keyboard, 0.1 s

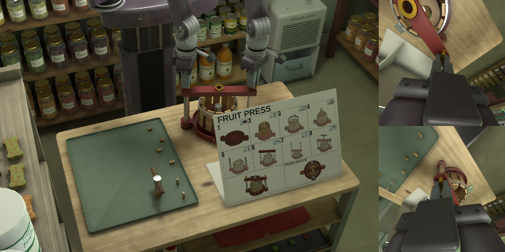R -5 1087 1337, 0 100 0, 23 0 97, 9. L 222 1088 1341, 1 100 0, 64 0 77, 9. Base. Camera 2173, 0 69 72, 100 -1 0

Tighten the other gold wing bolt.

R> e1 x9 L> e1 x9
